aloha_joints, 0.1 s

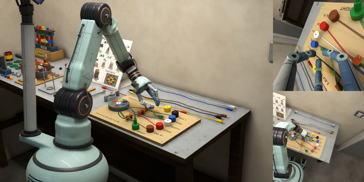R joints -5 17 123 -57 63 -33, 346 -152 84, -12 -75 -65, 11 64 -76, 24, tips 0 -20 147, 17 10 147, -17 10 146. Torso joints 241. Base. Camera -943 -977 782, 75 54 -38, 57 -82 -5
[-0.093, 0.294, 2.143, -0.993, 1.103, -0.581, 0.17, 0.000, -0.020, 0.147, 0.017, 0.010, 0.147, -0.017, 0.010, 0.146, 0.241, 0.000, 0.000, 0.000]

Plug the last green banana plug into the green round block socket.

[-0.085, 0.328, 2.159, -1.033, 1.071, -0.537, 0.17, 0.000, -0.020, 0.147, 0.017, 0.010, 0.147, -0.017, 0.010, 0.147, 0.241, 0.000, 0.000, 0.000]
